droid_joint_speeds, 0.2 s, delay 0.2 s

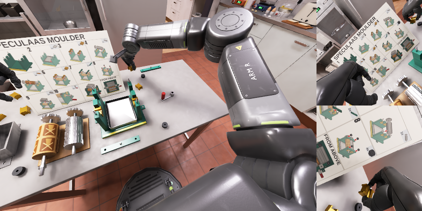R joints 118 21 -119 74 78 -50 32, 689 -131 902, 13 -29 -95, 91 41 0, 11, tips 15 28 124, 15 63 126, 7 45 65, -10 43 57, -22 41 52. L joints 131 62 -103 110 87 -71 39, 515 262 1013, 0 0 -100, -98 19 0, 22, tips 15 -21 124, 15 -73 125, 7 -43 74, -10 -40 66, -22 -39 59. Torso joints 191. Base. Camera 142 -32 1265, 53 -29 -80, -40 -91 6

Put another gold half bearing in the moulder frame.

[0.06, 0.51, 0.36, 0.59, 0.48, 0.11, -1.01, 1.00, 0.000, 0.005, 0.000, 0.001, -0.006, 0.000, 0.000, 0.000, 0.000, 0.000, 0.000, 0.000, 0.000, 0.000, 0.000, 0.00, 0.00, 0.00, 0.00, 0.00, 0.00, -0.01, 0.77, 0.000, 0.000, 0.000, 0.000, 0.000, 0.000, 0.000, 0.000, 0.000, 0.000, 0.000, 0.000, 0.000, 0.000, 0.000, 0.000, 0.000, 0.000, 0.00]
